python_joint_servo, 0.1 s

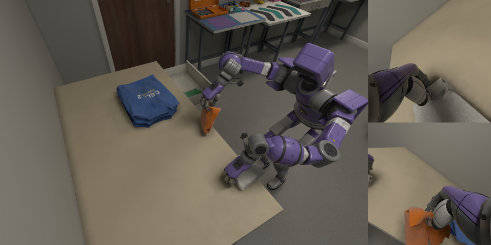R joints 142 40 -76 89 72 -88 48, 641 -162 967, 0 0 -100, 100 -1 0, 8, tips 11 36 123, 22 59 125, 4 60 125, -13 56 122. L joints 126 26 -72 62 64 -82 34, 712 154 830, -18 1 -98, -98 0 18, 3, tips 13 -41 123, 21 -59 125, 4 -60 125, -12 -55 122. Torso joints 218. Base. Camera 1154 462 1697, -34 -59 -73, -87 49 2
right.servo_j([2.471, 0.694, -1.327, 1.561, 1.250, -1.537, 0.839])
right.gripper.move(0.008)
right.move_thumb(0.011, 0.036, 0.123)
right.move_index(0.022, 0.059, 0.125)
right.move_middle(0.004, 0.060, 0.125)
right.move_ring(-0.013, 0.056, 0.122)
left.servo_j([2.193, 0.453, -1.253, 1.088, 1.124, -1.425, 0.590])
left.gripper.move(0.003)
left.move_thumb(0.013, -0.041, 0.123)
left.move_index(0.021, -0.059, 0.125)
left.move_middle(0.004, -0.060, 0.125)
left.move_ring(-0.012, -0.055, 0.122)
torso.move(0.218)
base.move(0.000, 0.000, 0.000)

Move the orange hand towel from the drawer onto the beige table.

right.servo_j([2.471, 0.694, -1.328, 1.561, 1.250, -1.538, 0.840])
right.gripper.move(0.000)
right.move_thumb(0.017, 0.055, 0.116)
right.move_index(0.021, 0.049, 0.121)
right.move_middle(0.004, 0.053, 0.123)
right.move_ring(-0.013, 0.054, 0.121)
left.servo_j([2.178, 0.480, -1.254, 1.150, 1.088, -1.387, 0.628])
left.gripper.move(0.000)
left.move_thumb(0.016, -0.047, 0.121)
left.move_index(0.021, -0.053, 0.123)
left.move_middle(0.004, -0.057, 0.124)
left.move_ring(-0.012, -0.057, 0.122)
